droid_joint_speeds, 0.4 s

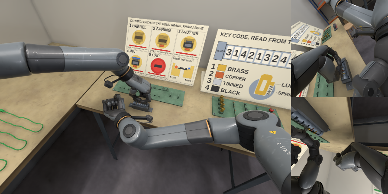R joints 64 25 -95 99 -37 -52 -42, 529 191 918, 81 37 46, 16 61 -78, 0, tips 38 63 102, 25 42 64, 6 40 65, -13 37 59. L joints 88 62 -90 103 126 -46 -50, 542 67 861, 0 0 -100, 4 100 0, 0, tips 17 -39 107, 24 -50 109, 6 -45 66, -13 -42 59. Torso joints 566. Base. Head 6 46. Camera 130 8 1322, 69 7 -72, 10 -99 0

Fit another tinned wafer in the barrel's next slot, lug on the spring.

[0.00, 0.00, 0.00, 0.00, 0.00, 0.00, 0.00, 1.00, 0.000, 0.000, 0.000, 0.000, 0.000, 0.000, 0.000, 0.000, 0.000, 0.000, 0.000, 0.000, -0.02, -0.01, 0.00, -0.01, -0.01, 0.01, -0.01, 1.00, -0.003, 0.006, 0.004, 0.000, -0.010, 0.004, 0.000, 0.003, 0.012, -0.001, 0.001, 0.009, 0.000, 0.000, 0.000, 0.000, 0.00, 0.00]
